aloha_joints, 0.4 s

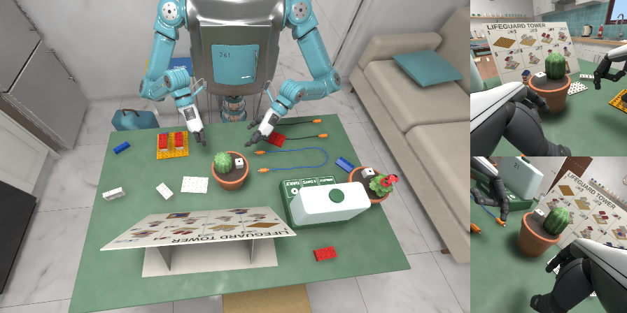R joints 38 26 -28 124 32 -95 34, 480 -133 98, 0 15 -99, 97 22 4, 29, tips 15 16 124, 15 77 125, 6 43 74. L joints 43 34 -42 118 48 -65 60, 476 41 98, -11 -61 -79, -98 17 0, 46, tips 15 -5 124, 15 -89 125, 6 -43 74. Torso joints 317. Base. Camera 970 -33 756, -52 3 -85, 3 100 1
[0.752, 0.593, -0.741, 2.053, 0.834, -1.126, 1.042, 0.48, 0.015, -0.005, 0.124, 0.015, -0.089, 0.125, 0.006, -0.043, 0.074, 0.670, 0.455, -0.482, 2.157, 0.563, -1.663, 0.601, 0.30, 0.015, 0.016, 0.124, 0.015, 0.077, 0.125, 0.006, 0.043, 0.074, 0.317, 0.000, 0.000, 0.000]

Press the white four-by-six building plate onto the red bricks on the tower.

[0.752, 0.593, -0.741, 2.052, 0.835, -1.126, 1.042, 0.48, 0.015, -0.005, 0.124, 0.015, -0.089, 0.125, 0.006, -0.044, 0.074, 0.670, 0.454, -0.482, 2.157, 0.563, -1.663, 0.601, 0.68, 0.015, -0.011, 0.124, 0.015, 0.103, 0.124, 0.006, 0.043, 0.074, 0.317, 0.000, 0.000, 0.000]
